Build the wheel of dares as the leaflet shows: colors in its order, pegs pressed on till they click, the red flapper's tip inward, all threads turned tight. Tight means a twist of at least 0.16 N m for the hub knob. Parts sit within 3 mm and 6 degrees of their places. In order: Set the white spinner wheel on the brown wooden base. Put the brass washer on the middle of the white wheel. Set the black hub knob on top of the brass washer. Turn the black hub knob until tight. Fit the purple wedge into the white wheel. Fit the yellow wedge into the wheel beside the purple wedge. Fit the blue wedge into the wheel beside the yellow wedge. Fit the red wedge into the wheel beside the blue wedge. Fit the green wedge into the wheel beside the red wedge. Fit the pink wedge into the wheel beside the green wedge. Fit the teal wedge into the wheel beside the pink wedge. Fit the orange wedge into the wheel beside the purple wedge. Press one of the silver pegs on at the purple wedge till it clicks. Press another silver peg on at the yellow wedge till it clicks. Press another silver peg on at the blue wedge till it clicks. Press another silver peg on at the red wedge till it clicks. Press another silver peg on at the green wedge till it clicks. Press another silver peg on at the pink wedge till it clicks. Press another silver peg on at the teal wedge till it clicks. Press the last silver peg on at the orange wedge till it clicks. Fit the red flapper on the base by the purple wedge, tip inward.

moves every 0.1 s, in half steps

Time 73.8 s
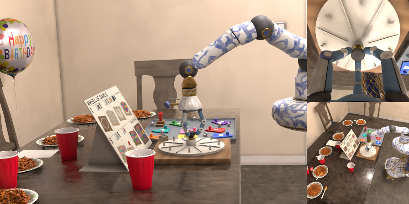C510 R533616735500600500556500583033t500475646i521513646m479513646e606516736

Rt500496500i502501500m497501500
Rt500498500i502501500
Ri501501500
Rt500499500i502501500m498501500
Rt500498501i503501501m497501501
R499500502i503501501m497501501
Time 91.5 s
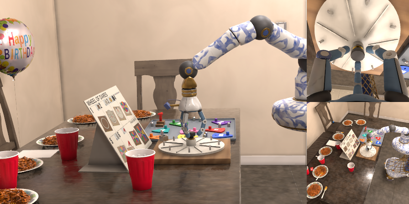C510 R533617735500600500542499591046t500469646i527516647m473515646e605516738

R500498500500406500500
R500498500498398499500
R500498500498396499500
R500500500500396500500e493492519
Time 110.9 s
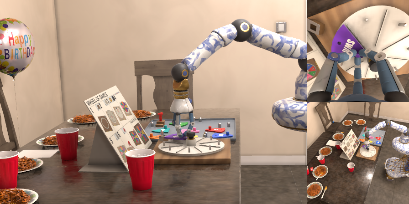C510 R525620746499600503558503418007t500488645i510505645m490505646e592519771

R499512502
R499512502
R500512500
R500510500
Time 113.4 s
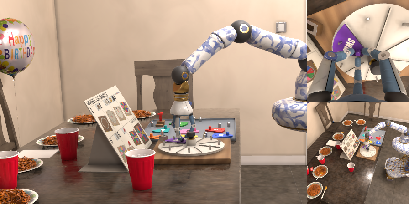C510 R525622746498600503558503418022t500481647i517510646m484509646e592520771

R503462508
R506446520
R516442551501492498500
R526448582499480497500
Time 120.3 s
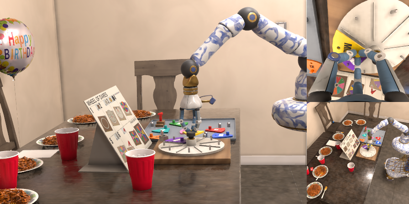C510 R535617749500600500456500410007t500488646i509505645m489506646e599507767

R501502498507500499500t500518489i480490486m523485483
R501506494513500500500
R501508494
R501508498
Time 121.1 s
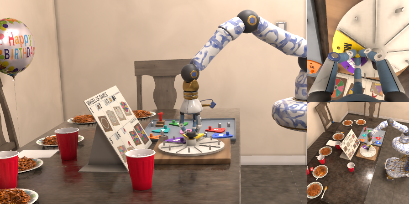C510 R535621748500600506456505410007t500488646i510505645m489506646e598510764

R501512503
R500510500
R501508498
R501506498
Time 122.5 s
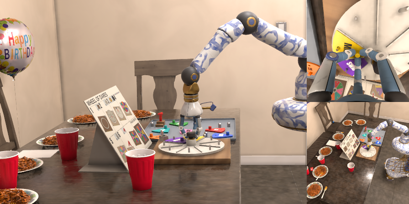C510 R535624748500600506456505410014t500484646i512507645m486508646e597511763

hold
Rt500498500i503502500m498501500
Rt500498500i502502501
Ri502501501m499501500
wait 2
R500494500
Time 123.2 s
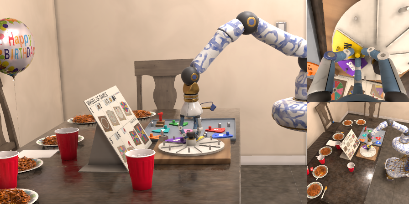C510 R535624748500600506456505410021t500481646i516509646m484510646e597511763

R500490500
R500484500i501501500
R502478501t500499500m499500500
R506460505
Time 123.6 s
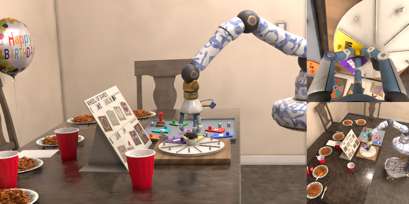C510 R535620748500600506456505410022t500481646i517510646m483510646e598509764

R515446516501504498500
R533446537500526500500
R551456557499554502500
R556466561498574504500e549442507
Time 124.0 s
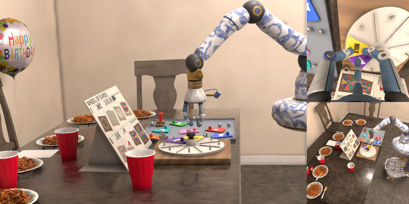C510 R542610755500600505440504420023t500480646i517510646m483510646e606498767

R553476557498584504500
R549488551499588502500
R545496550499588502500
R543498546499588502500
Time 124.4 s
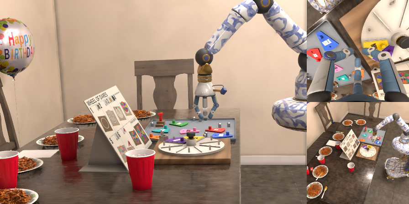C510 R552607765500600504407501464024t500480646i517510646m483510646e615490767

R542498543497588501500
R542500543497588501500
R541500545499588502500
R541500545499588502500
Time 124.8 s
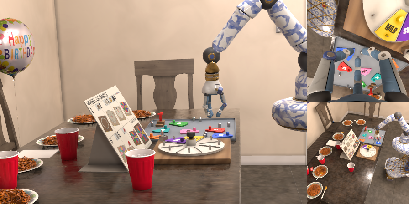C510 R562607776500600503407499536024t500480646i517510646m483510646e620486768

R541500545499588502500
R543506546498586499500
R543514546498586499500
R543534546498586499500
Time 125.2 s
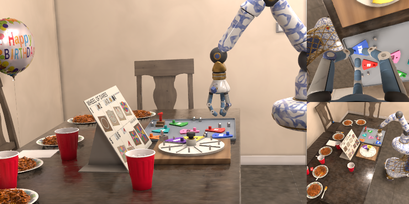C510 R571608785500600501448499585024t500480646i517510646m483510646e623484768

R540552543499584502500
R535560538500564500500
R531560534500540500500
R520552523500520500500
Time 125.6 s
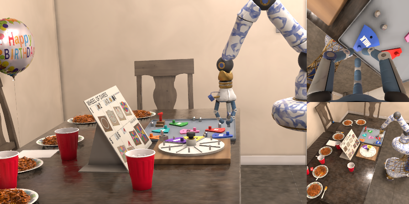C510 R579620793500600500493500600024t500480646i517510646m483510646e616488771

R512540512
R506522505
hold
hold
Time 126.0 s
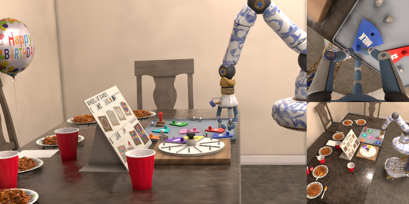C510 R581626795500600500496500600024t500480646i517510646m483510646e613491774

hold
R494510499
R487520499t500503499i496497498m505498498
R490524498t500501500i499500500m501500500
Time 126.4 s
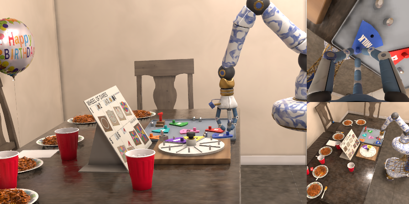C510 R580627795500600500496500600023t500480646i517510646m483510646e611492774

R496520498t500503499i495497498m505497498
R500514500t500507497i491495495m509494495
R500508500t500499501i502501501m498501501
R500504500
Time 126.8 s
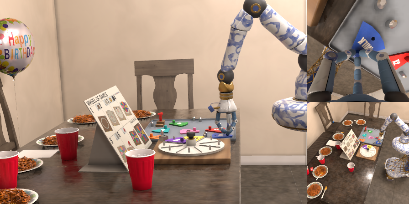C510 R579631795500600500496500600010t500485644i511506643m489506643e609495775

Ri507504504m494504504
Ri503501502m497502502
Rt500503500i498499500m502499500
Rt500505500i495497500m505497500
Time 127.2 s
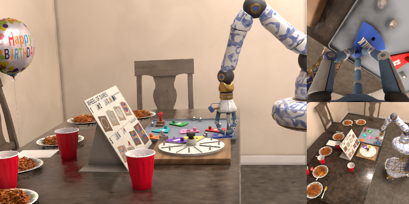C510 R579631795500600500496500600022t500482647i517510647m483510647e608495775

Rt500505500i495497500m505497500
Rt500505500i495497500m505497500
Rt500501500i498499499m502499499
Rt500508496i489494494m511493494
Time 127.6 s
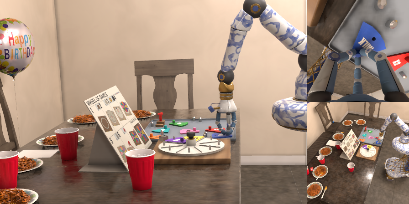C510 R579631795500600500496500600011t500487647i512507647m488507647e608495775

Rt500517490i479488485m522488485
Rt500522486i473484479m527484479
Rm527485479
Rt500522486i472484477m529484477
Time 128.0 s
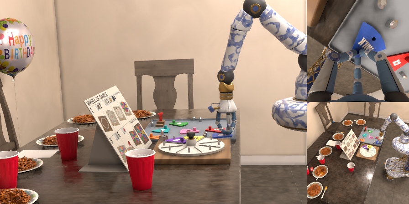C510 R579631795500600500496500600007t500489645i510506646m490506646e608495775

Rt500523485i471483476m530483475
Rt500524485i470483475m530482474
hold
R500498500
R500494500
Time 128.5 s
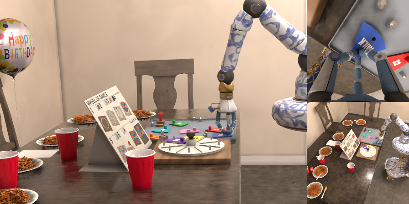C510 R579631795500600500496500600007t500489645i510506646m490506646e608495775

R500490500
R500484500
R500476500
R497458497
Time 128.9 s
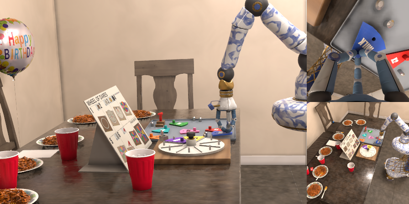C510 R579628795500600500496500600007t500489645i510506646m490506646e611493774

R492442488500494500500
R484440473500468500500
R476448462500440500500
R476456462500422500500
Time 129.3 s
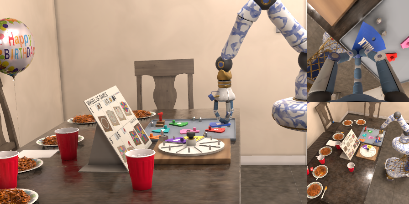C510 R576616790499600500474500597007t500489645i510506646m490506646e619486770

R478464466501412498500
R479468468500410500500
R481474469500410500500
R480478471500412500500
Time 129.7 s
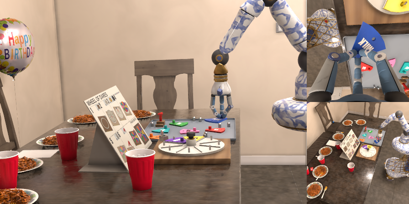C510 R571609783500600500420499560007t500489645i510506646m490506646e622483771

R480484471500412500500
R479488468498412499500
R479492468498410499500e492504503
R481498469500410500500e490506502
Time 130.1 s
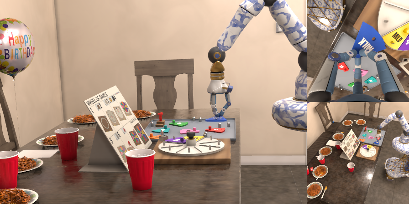C510 R567606776500600500400500498007t500489645i510506646m490506646e622484773

R481500469499412502500
R481500469499412502500
R479498468500410500500
R479498468500410500500
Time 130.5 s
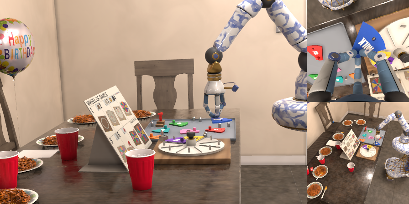C510 R563606770500600500418500443007t500489645i510506646m490506646e619485775

R478500470500410500500
R479500468499410502500
R480500467500412500500
R480498467500412500500
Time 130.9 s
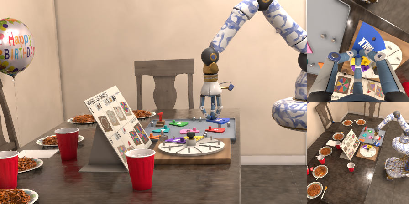C510 R558607763500600500478500402007t500489645i510506646m490506646e616488777

R477498463499410502500
R476500462499410502500
R475502460500410500500
R471504454500410500500
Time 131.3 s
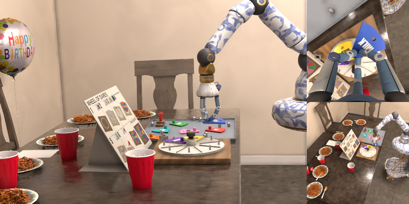C510 R552607755500600500544500410007t500489645i510506646m490506646e611492779

R466510449500416500500
R466524449499446502500
R471538454499478502500
R483542470
